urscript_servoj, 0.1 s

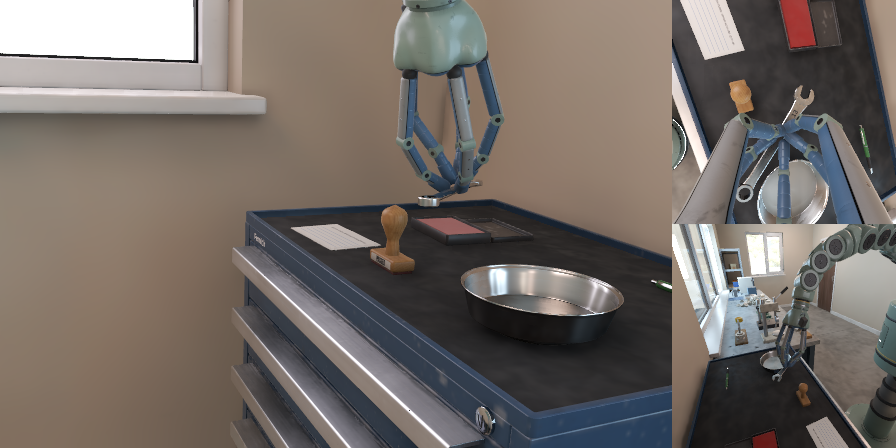R joints -3 20 -27 10 40 17 60, 486 485 124, 10 39 -92, 92 -38 -6, 4, tips 0 -5 192, 8 -3 193, 3 5 192, -9 12 193, -14 -5 193. Torso joints 328. Camera 642 -301 250, -34 91 -23, 93 36 4
servoj([-0.0538, 0.3554, -0.4680, 0.1739, 0.6981, 0.2957, 1.0392])
rq_move(249)
set_thumb([0.000, -0.005, 0.192])
set_index([0.008, -0.003, 0.193])
set_middle([0.003, 0.005, 0.192])
set_ring([-0.009, 0.012, 0.193])
set_little([-0.014, -0.005, 0.193])
set_torso([0.328])

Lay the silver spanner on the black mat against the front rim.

servoj([0.0448, 0.3456, -0.5209, 0.1653, 0.8129, 0.3173, 0.8446])
rq_move(255)
set_thumb([0.000, 0.002, 0.189])
set_index([-0.001, 0.000, 0.189])
set_middle([-0.002, -0.002, 0.189])
set_ring([-0.002, 0.003, 0.189])
set_little([-0.004, -0.002, 0.189])
